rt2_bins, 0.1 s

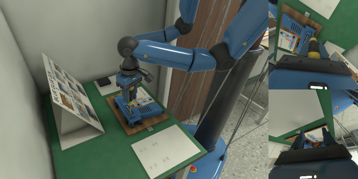R 366 -247 827, 9 49 -87, -98 18 0, 60. L 483 32 961, 0 0 -100, 92 39 0, 30. Base. Camera 661 542 1432, -28 -73 -62, -93 37 -1

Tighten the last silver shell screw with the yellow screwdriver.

0 128 128 128 128 128 128 92 128 128 128 128 128 114 255 128 128 128
